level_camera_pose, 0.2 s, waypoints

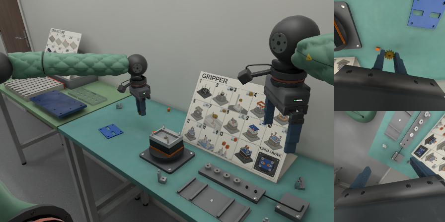R 236 334 515, 0 100 0, -3 0 100, 110. L -137 529 1029, 0 100 0, -50 0 87, 26. Camera 1487, -2 46 89, 100 5 0
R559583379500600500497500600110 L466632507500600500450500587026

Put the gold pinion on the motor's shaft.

R559584379 L474628494499600500449500586000
